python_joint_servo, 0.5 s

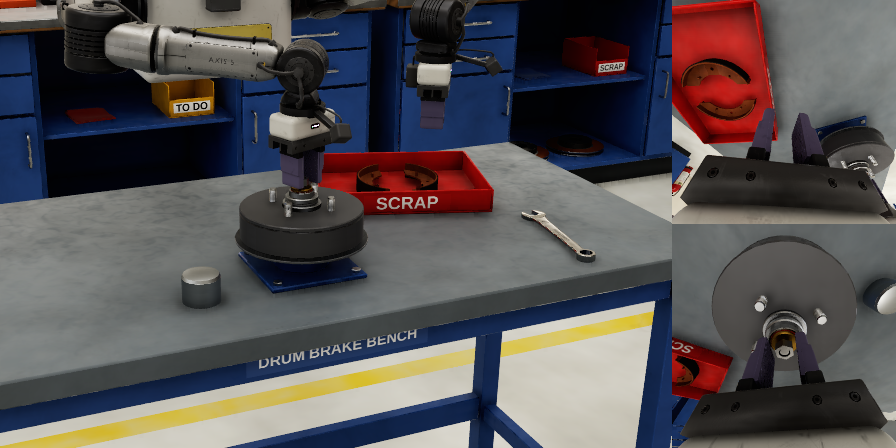R joints 91 16 -95 75 92 -86 -143, 600 -41 154, 0 0 -100, 38 -92 0, 29. L joints 118 46 -126 110 104 -70 113, 492 248 189, 0 0 -100, 84 -54 0, 25. Torso joints 310. Base. Camera 2049 -641 682, -85 39 -36, 41 91 1
right.servo_j([1.589, 0.271, -1.662, 1.312, 1.611, -1.497, -2.492])
right.gripper.move(0.029)
left.servo_j([2.065, 0.806, -2.191, 1.927, 1.812, -1.230, 1.978])
left.gripper.move(0.025)
torso.move(0.310)
base.move(0.000, 0.000, 0.000)

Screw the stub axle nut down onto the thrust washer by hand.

right.servo_j([1.589, 0.271, -1.663, 1.314, 1.611, -1.495, -2.487])
right.gripper.move(0.000)
left.servo_j([2.064, 0.807, -2.192, 1.928, 1.811, -1.228, 1.978])
